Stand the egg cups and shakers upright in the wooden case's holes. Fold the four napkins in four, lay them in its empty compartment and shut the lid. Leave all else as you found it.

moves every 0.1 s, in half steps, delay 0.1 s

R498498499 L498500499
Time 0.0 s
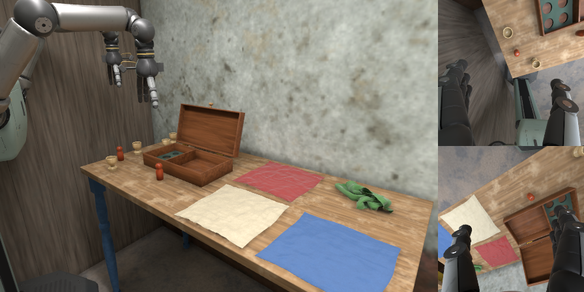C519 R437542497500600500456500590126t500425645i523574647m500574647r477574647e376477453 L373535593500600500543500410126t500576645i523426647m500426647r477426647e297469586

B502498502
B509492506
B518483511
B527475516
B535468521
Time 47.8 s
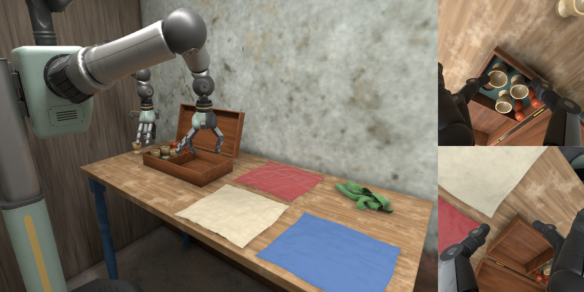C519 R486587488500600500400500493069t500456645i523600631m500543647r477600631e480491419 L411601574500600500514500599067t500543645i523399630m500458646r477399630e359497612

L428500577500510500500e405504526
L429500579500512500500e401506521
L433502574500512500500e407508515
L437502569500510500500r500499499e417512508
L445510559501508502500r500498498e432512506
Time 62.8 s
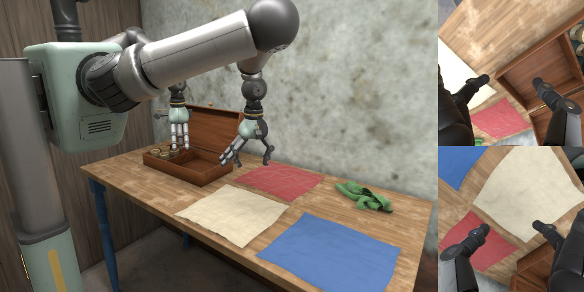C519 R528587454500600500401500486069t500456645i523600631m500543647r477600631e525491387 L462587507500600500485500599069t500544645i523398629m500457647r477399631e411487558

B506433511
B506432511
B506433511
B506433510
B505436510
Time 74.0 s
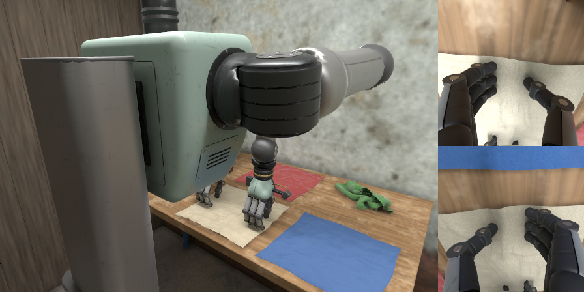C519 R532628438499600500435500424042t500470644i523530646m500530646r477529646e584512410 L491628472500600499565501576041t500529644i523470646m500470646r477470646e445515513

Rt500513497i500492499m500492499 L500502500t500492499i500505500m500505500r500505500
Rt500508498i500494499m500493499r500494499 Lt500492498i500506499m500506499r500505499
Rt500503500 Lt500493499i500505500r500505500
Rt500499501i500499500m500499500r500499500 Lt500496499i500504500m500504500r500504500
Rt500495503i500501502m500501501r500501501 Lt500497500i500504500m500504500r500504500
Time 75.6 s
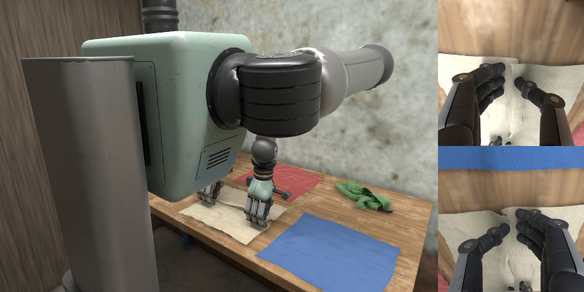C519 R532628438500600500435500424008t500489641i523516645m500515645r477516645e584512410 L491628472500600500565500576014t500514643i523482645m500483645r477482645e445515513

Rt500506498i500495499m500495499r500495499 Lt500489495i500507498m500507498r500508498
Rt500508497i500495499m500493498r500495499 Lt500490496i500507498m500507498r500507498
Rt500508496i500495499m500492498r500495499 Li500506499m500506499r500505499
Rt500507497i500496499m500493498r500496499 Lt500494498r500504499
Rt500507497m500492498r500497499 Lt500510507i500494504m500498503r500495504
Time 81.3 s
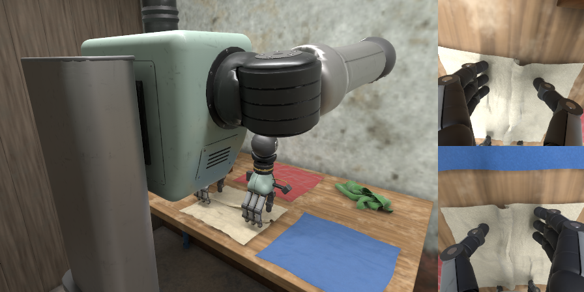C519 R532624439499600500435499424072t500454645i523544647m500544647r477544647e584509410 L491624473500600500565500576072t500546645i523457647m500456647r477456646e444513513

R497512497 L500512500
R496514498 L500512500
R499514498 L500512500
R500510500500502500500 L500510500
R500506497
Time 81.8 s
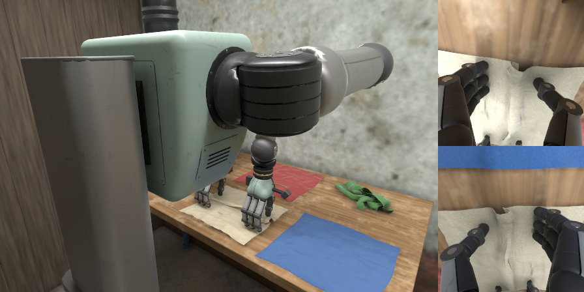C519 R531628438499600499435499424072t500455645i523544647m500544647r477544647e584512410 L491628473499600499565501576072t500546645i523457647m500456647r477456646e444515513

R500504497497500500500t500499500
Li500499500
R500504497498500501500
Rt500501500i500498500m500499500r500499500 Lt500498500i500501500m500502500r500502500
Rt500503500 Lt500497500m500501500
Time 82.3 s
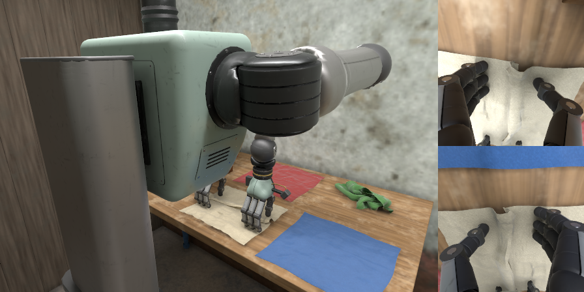C519 R531628438500600499435499424071t500455645i523544647m500544647r477544647e583512411 L491628473499600499565501576072t500546645i523456647m500456647r477456646e444515513

Rt500508500i500496500m500497500r500496500 Lt500493500i500503500m500503500r500503500
R500504497t500512499i500494500m500494499r500494499 Lt500490500i500505500m500505500r500505500
Rt500514498i500493499m500493499r500493499 L499504498t500488500i500507500m500507500r500506500
Rt500514498i500492499m500492499r500493499 Lt500487499i500508500m500508500r500508500
Rt500509499i500493500m500494500r500494500 L499504498498500501500i500507500m500507500r500507500
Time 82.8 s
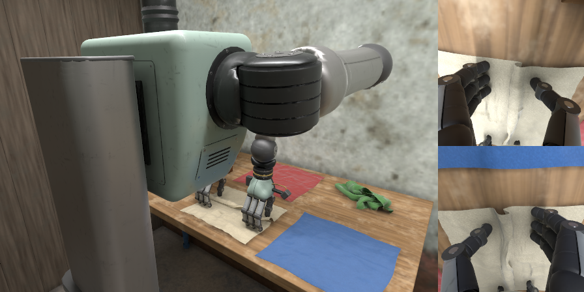C519 R531628439499600500435499424059t500462644i523538646m500539646r477538646e583512411 L492628473500600499565501576062t500539645i523460647m500459647r477460646e444515513

Rt500505500m500495500r500495500 Li500506500m500506500r500506500
Rt500502501i500496500m500496500 Li500505500m500505500r500505500
Rt500500501i500497500r500498500 Lt500499501i500504500
Rt500499501i500498500 L499504498r500502500
Rt500496501i500501500m500501500r500501500 Lt500503501i500499500m500500499r500499500
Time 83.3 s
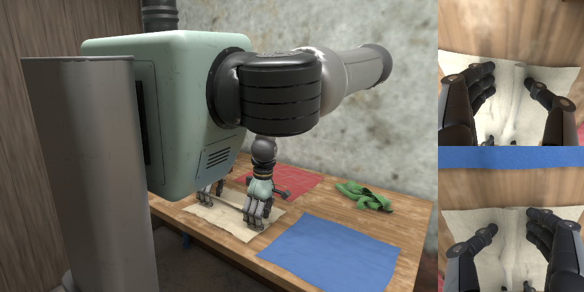C519 R531628438499600499435499424044t500470644i523531646m500532646r477532646e583512411 L492628473499600498565502576046t500530644i523468647m500467647r477468646e444515513

Rt500494501i500504500m500504500r500504500 Lt500507501i500497500m500498500r500497500
Rt500493501i500505500 Lt500508501i500496500m500497500r500496500
Rt500492502i500504501r500503501 Lt500509501i500496500r500496500
Rt500492502m500502501 Lt500508501r500496500
Rt500491501 Lt500508501i500497500
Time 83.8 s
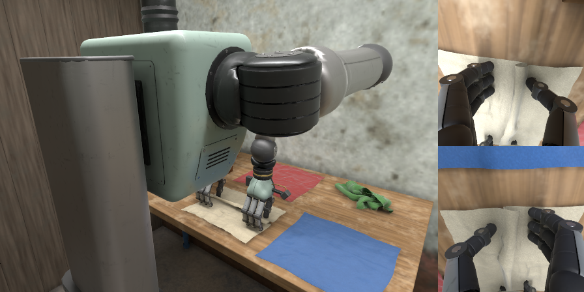C519 R531628438499600499435499424050t500467644i523535646m500535646r477535646e583512411 L492628473499600499565501576051t500533644i523465646m500465646r477465646e444515513

Rt500492501 Lt500507501r500499500
Rt500495501i500498500m500498500r500498500 Lt500501500i500500501
Rt500502501 Lt500495500i500503500m500502500r500502500
Rt500507499i500497499m500497499r500497499 Lt500491499i500505500m500504500r500504500
Rt500510498i500496499m500496499r500496499 Lt500488498i500507499m500506499r500506499
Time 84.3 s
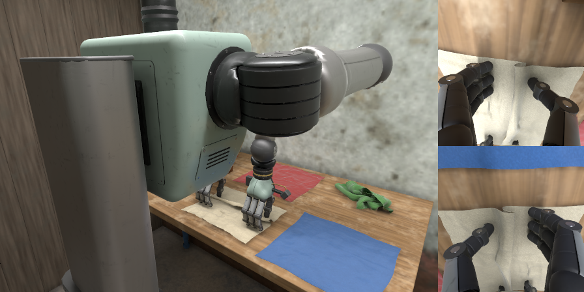C519 R531628438499600499435499424054t500463645i523535647m500535647r477535647e583512411 L492628473499600499565501576053t500536644i523464646m500465646r477464646e444515513

Rt500511498i500495499m500496499r500495499 Lt500487498i500507499m500506499r500507499
Rt500510499i500495500m500495500r500495500 L497504497i500506499m500506499r500506499
Rt500509499i500494500m500495500r500495500 Lt500494500i500505500r500505500
Ri500495500m500495500r500495500 Lt500498501
Rt500503500i500496500 Lt500500501m500502501r500502501
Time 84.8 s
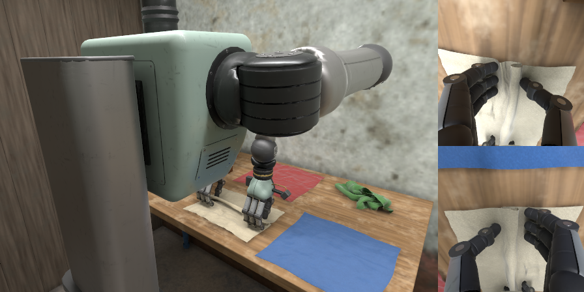C519 R531628438499600499435498424035t500476643i523529646m500528646r477528646e583512411 L492628473499600499565502576033t500523643i523472645m500473645r477472645e444515513

Lt500502501i500501501
Rt500499501
Rt500498501 Lt500502501
Rt500496502i500500501m500500501r500501501 Lt500504501i500499500m500499500
Rt500495502r500500501 Lt500504502i500500501m500500501
hold
Rt500495501 Lt500505502r500501501
Rt500494502r500501500
Lt500506502
Rt500494502
Rt500494502 Lt500506502
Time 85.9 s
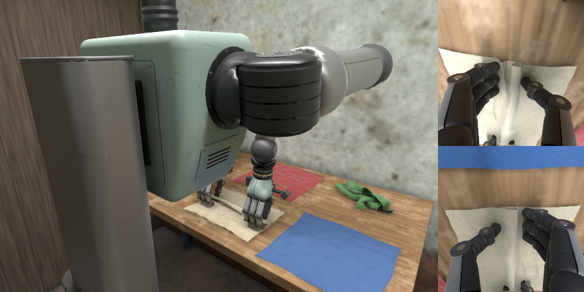C519 R531628438499600499435499424034t500475644i523526647m500526647r477526647e583512411 L491628473499600499565502576033t500525644i523474647m500474647r477474647e444515513

Rt500498501m500499500r500499500 L500506500t500501501i500501500m500501500r500501500
R502506499t500503500i500498500m500497500r500497500 L500508500t500497499i500503499m500503499r500503499
Rt500506499i500496499m500496499r500496499 Lt500496499m500504499
Rt500507498i500495499m500495499r500495499
R500506497t500510497i500493498m500494498r500494498 Lt500494499i500504500m500503500r500504500
Rt500509498m500495499r500495499 Lt500490497i500506499m500505499r500506499
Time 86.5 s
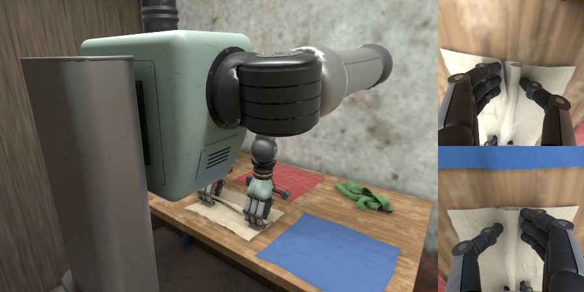C519 R531628438499600499435499424025t500479643i523523646m500522646r477522646e583512411 L492628473499600499565501576027t500522643i523476646m500477646r477476646e444515513

Rt500506499i500496500 Lm500505499
Rt500502500 Lt500494498i500504499m500504499r500504499
Rt500499501i500499501m500499501r500499501 Lt500499500i500502500m500502500r500502500
Rt500498502i500500501 Lt500501502i500501501r500501501
Rt500498502
Rt500500501i500499500m500498500r500499500 Lt500500501i500501501m500501501r500501501
Rt500503500i500497500m500497500r500497500 Lt500495499i500504500m500504500r500504500
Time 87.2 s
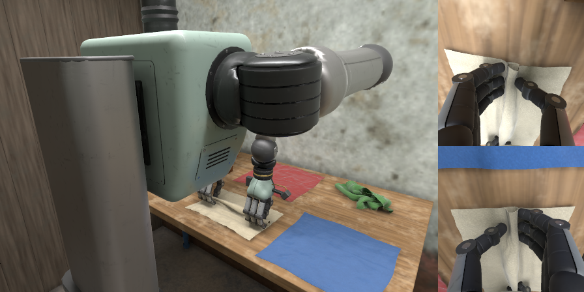C519 R531628438499600499435498424016t500485643i523518646m500519646r477518646e583512411 L491628473499600498565502576015t500515642i523482645m500482645r477482645e444516513

Rt500504499i500496500m500496500 Lt500493497i500505499m500505499r500505499
Rt500509497i500494499m500493499r500494499 Lt500491497i500506499m500506499r500506499
Rt500511495i500493498m500492498r500493498 Lt500490496i500506498m500507498r500506498
Rt500511496i500493498m500492498r500493498 Lt500490497i500506499r500505499
Rt500510496i500494498m500493498r500493498 Lt500491496i500505498m500508498r500505498
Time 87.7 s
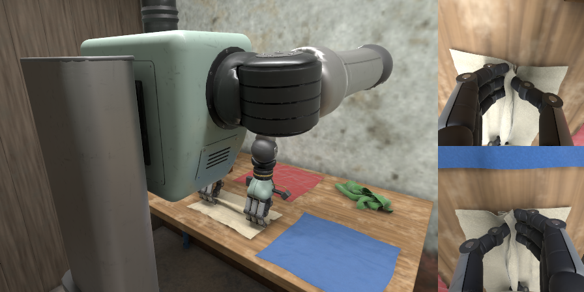C519 R531629438499600499435498424002t500493640i523512644m500513645r477512645e583512410 L492628473499600498565502576004t500507640i523489644m500486645r477489644e445516513

Rt500509496i500494499m500492498r500494498 Lt500492497i500505499m500509498r500505499
Rt500509496i500495499r500494498 Lt500492497i500505499r500505499
Rm500490497
Ri500497499 Lt500492497i500504499m500510498r500505499
Rt500509496m500489497r500495499 Li500504499
Lt500491496i500504499m500511497
Ri500498500 Li500504499m500512497r500505498
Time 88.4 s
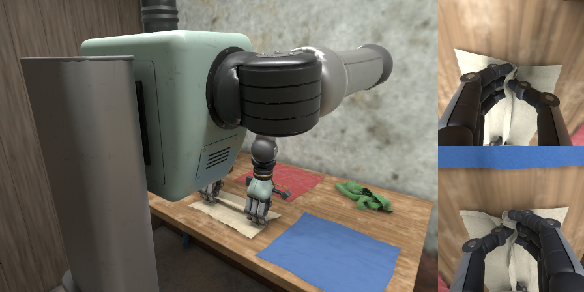C519 R531628438499600499435498424000t500496640i523505643m500513645r477507644e583512411 L492628473499600498565502576000t500504640i523493644m500487646r477492644e445515513

R500498497m500488497r500495498 L497500500
R502492496 L497494500r500505498
R503486497t500509496i500498500m500488496r500495498 L497486500t500490496i500504499m500512496
R503482497m500487495r500495498 L497482500m500513495r500506498
R502480496t500510495i500498499 L497480500
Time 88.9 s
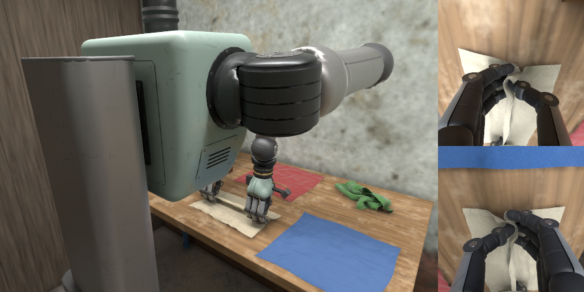C519 R531627439499600499435498424000t500497640i523503643m500513647r477506644e584511410 L492627473499600498565502576000t500503640i523496644m500487647r477493644e444515513

R500480494r500495498 L497478500t500490495i500504499m500514495
R502480496r500494498 L497478500r500507498
R502476496i500499500 L497476500
R503468495 L497468500m500515494
R503462495t500510495m500486495 L497460500t500489494
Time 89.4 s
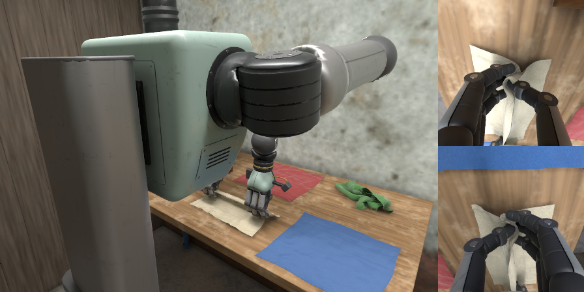C519 R531621439499600499435498424000t500498640i523501642m500513647r477505644e584507409 L492621473499600498565502576000t500503640i523497644m500486647r477494645e443511513

R503456495502500499500i500499500e501462492 L497456500503500500500i500503498e492466497
R502456496 L496456501e490464498
R502456496 L494456500e487468498
R503456495499500498500t500511495i500499500 L496456501e485472498
R503456495 L497456500502500499500e488472495
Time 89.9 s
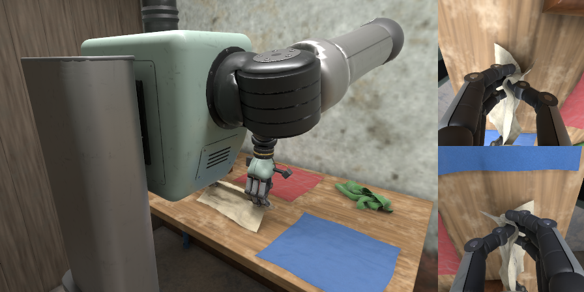C519 R531610438499600500435499424000t500498640i523501643m500513647r477505645e585498406 L491610473500600499565501576000t500503640i523498643m500486647r477494645e440503512

R503458495500500497500m500485494r500494497 L497458500
R503468495t500511494i500498499r500493497 L494466500
R503478495m500484494 L496478501
R503488495 L497488500
Ri500499500
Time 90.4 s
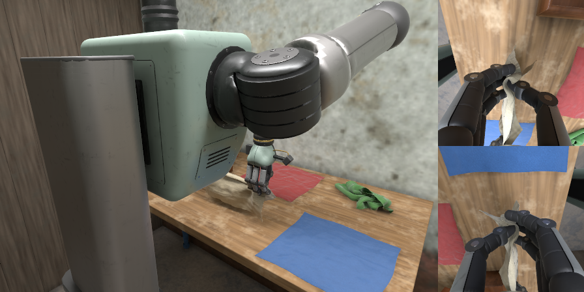C519 R531601438500600500435500424000t500498641i523500642m500514648r477505645e585492404 L491601473501600500565500576000t500503640i523498643m500486647r477494645e437497511

hold
hold
hold
hold
hold
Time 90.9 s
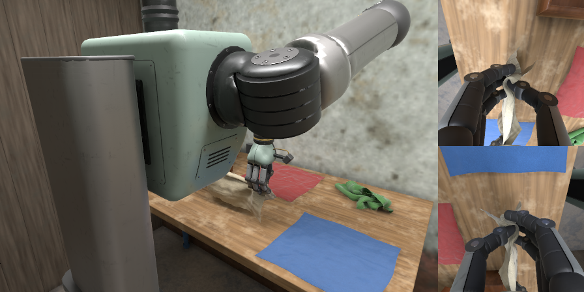C519 R531601438500600500435500424000t500498641i523499643m500514648r477505645e585491404 L492601473500600500565500576000t500503640i523498643m500486647r477494645e437497511

hold
hold
hold
hold
hold
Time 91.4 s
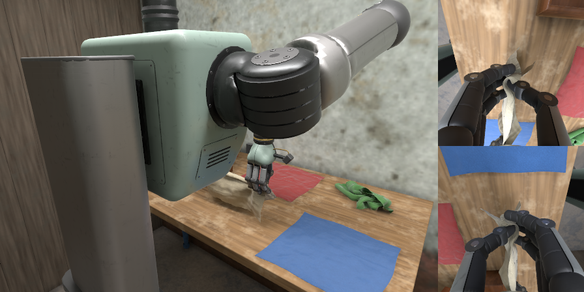C519 R531601438500600500435500424000t500498641i523499643m500514648r477505645e585491404 L492601473500600500565500576000t500503640i523498643m500486647r477494645e437497511

hold
hold
R503502497498500501500 L496502501500498503500
R503504497495500504500 L497504503497498505500
R504508499492500507500 L500508503492500507500
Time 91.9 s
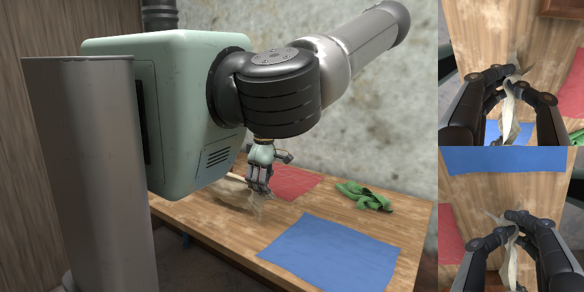C519 R531601439499600499435499424000t500498641i523499643m500514648r477505645e585492404 L492601473499600499565501576000t500503640i523498643m500486647r477494645e438497511

R506512500491500508500 L501512502491500508500
R504514502489500509500r500493497 L501514502489500509500
R504514502489500509500 L501514502489500509500
R504512502489500509500 L501512502489500509500
R504512502488500510500 L503512503488500510500
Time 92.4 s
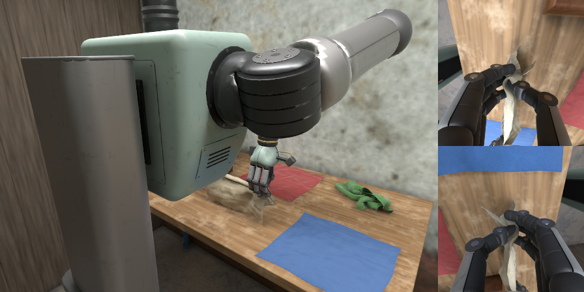C519 R532604440492599491436488424000t500498641i523499643m500514648r477504644e586496404 L492604474493599491565512575000t500503640i523498643m500486647r477494645e440500512

R507514505488500510500t500512494 L505514506488500510500
R511516509489500509500 L508516509489500509500
R512518514488500508500 L510518512489500509500
R513520515488500508500m500483494 L513518515489500509500
R514520517489500509500i500499500r500494498 L513518518491500508500
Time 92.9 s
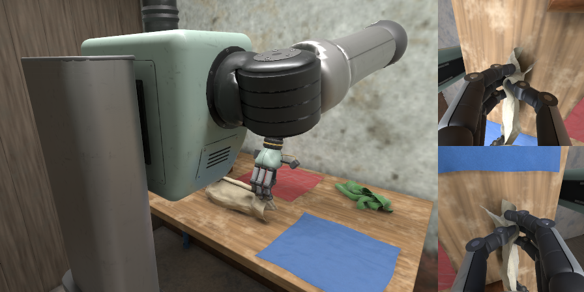C519 R534609442483596479438473427000t500499641i523499643m500514648r477504644e586500406 L495609476483596479563527573000t500502640i523498643m500486647r477495645e445503512

R516520515489500509500 L513520518491500508500
R517520517491500508500t500512493r500493497 L516520518489500509500
R517520517491500508500i500498499m500482493 L516518518489500509500
R517518517489500509500 L516518518489500509500
R517518517489500509500 L516518518491498508500
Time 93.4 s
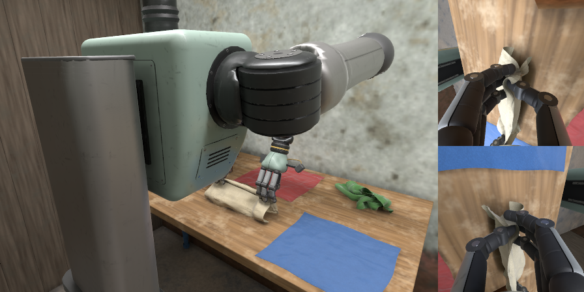C519 R538614447475592470440461430000t500499641i523498642m500514648r477503645e583506410 L499614481475592470560539570000t500502640i523498643m500486647r477495645e454507510

R516520515489500509500 L514520517491498508500
R516520515489500509500 L514520517489500509500
R516520515491500508500 L513518518489500509500
R517520517489500509500 L514518519491500511500
R517520517489500509500 L514518519492500509500
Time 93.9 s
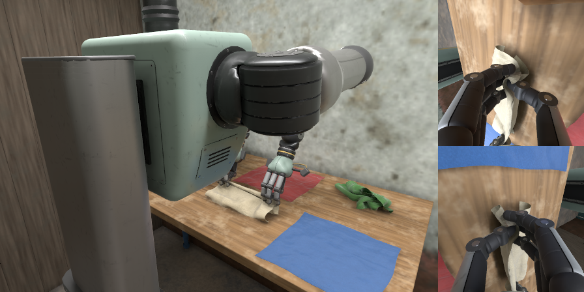C519 R542619452467587462444450434000t500499641i523498642m500514648r477503645e576512417 L503619486468587462556550566000t500502640i523498643m500486647r477495645e465513507

R517518517490500506500 L514516519491500508500
R517514517 L517514520
R516510518 L516510518
R515506514 L513506515
R512506511 L510504512
